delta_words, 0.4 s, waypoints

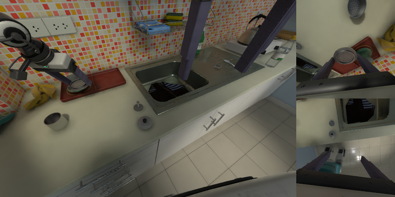R 140 117 202, 0 100 0, 98 0 20, 128. L -324 303 399, 4 91 41, -100 1 7, 91. Base. Head -12 46. Camera 431, 0 72 70, 100 0 0

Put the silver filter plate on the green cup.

R right 0 L left 87 down 2 away 78 tipaway 1 ccw 17 close 3 E500500
